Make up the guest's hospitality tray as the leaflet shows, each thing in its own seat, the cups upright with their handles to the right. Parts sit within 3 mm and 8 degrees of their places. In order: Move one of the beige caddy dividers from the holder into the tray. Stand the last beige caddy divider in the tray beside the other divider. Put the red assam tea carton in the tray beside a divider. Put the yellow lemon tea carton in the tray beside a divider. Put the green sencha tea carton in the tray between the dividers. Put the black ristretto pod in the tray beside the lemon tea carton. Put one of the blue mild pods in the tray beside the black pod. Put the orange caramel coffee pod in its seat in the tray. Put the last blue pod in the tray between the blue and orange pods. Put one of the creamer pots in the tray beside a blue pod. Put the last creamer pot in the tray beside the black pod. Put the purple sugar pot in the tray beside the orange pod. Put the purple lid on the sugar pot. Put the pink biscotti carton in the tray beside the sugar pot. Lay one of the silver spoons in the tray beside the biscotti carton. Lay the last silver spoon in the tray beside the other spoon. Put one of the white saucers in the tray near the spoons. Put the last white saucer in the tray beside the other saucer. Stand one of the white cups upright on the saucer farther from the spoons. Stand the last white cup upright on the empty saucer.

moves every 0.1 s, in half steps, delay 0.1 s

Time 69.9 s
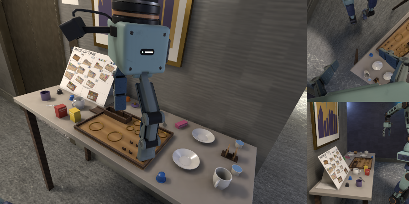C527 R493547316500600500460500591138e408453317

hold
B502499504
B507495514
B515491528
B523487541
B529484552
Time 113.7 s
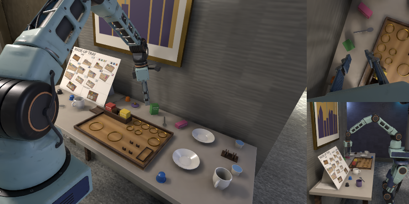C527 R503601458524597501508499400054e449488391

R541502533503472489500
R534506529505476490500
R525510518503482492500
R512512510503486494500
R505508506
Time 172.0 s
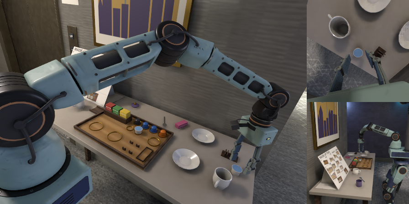C527 R594614366500600500470500595058e510515370

R499528501
R500522500
R500516500
R501510499
hold
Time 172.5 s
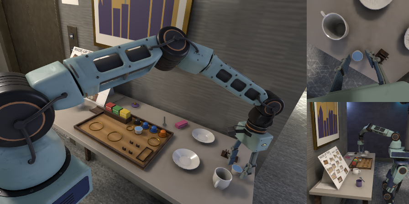C527 R593621367500600500470501595058e511519371

hold
R500498500501500501476
hold
R500500500
hold
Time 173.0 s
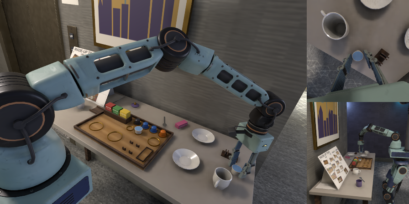C527 R593621366500600500470500595039e511519370

hold
hold
R500500500500500500496
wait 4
R500482500
R499464501
R493448504e484472506
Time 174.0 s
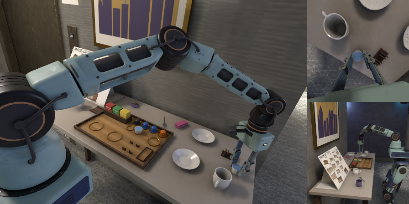C527 R594618367500600500470500595036e511518370

R483442508500502500500e475466514
R458446519500506500500
R432454532499508501500
R414474543499508501500
R407492547499508501500
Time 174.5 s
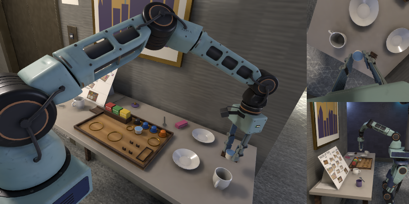C527 R582605372501600501474500597036e501506375

R406500545499508501500e423464540
R404500546499508501500e423468537
R407500547499508501500e425472530
R407500547500508503500e424472523
R409500545501508501500e427474518
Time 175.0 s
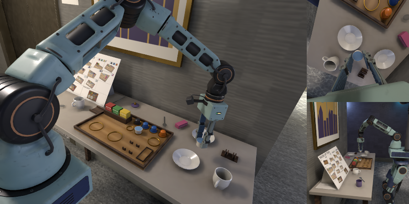C527 R556604385501600500482500598036e479495386

R406500545500508500500
R404500546499506501500
R406500548499506501500
R407502547500508503500e425486506
R406500545501508501500e423490505
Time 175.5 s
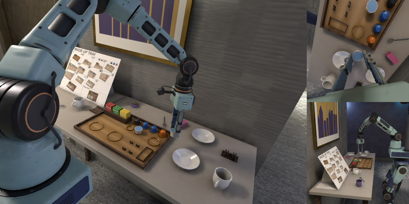C527 R531604398501600500489500599036e458488389

R406500545499508501500
R407500547499508501500
R407500547501508501500
R406500545501508501500
R407506544499508501500e432504497
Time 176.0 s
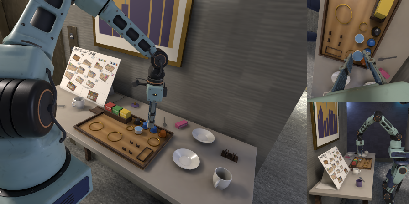C527 R505604411501600500497500600036e437484389

R411516545500508500500e435512500
R427530536500506500500e453518505
R445540526501506501500e471522510
R469540517
R485534508501502501500
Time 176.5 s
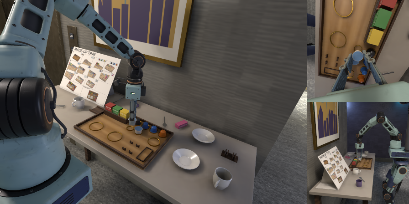C527 R485611421500600500503500600036e422488389

R497518503
hold
hold
hold
R499510499500502500500
R499518499500506500500
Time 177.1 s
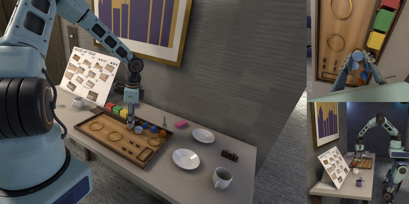C527 R484615422500600500504500600036e422490391

R499516499500518500500
R500508500500532500500
R501506499500536500500
R500506500500534500500
R500504500500522500500
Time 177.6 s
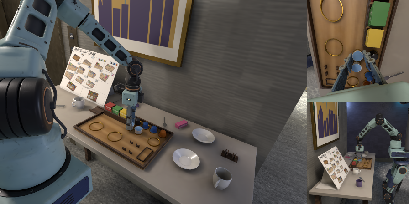C527 R484618422500600500524500597036e422493393

hold
R500502500
hold
R500502500500500500510
R500502500500500500509
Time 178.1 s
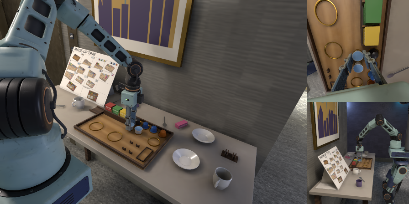C527 R484619422500600500534500594036e421494393

hold
hold
R500496500
R500482500e490496495
R500466500
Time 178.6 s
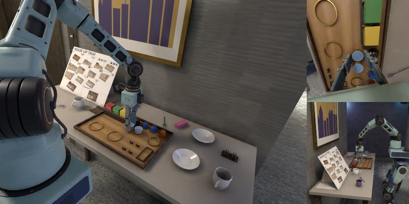C527 R484618422500600500534500594045e421494393

R500452500
R497446500500498500500
R486448505499492499500
R470452514499484499524
R442468526497474497500
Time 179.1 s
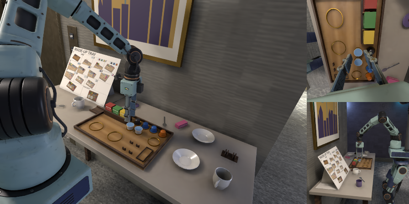C527 R482605422501600500529500596045e417487388

R422486533499468496500e449496474
R412496540499464496500e445502475
R410498538499464496500e452504476
R409500540500464497500e454504477
R407500541500464497500
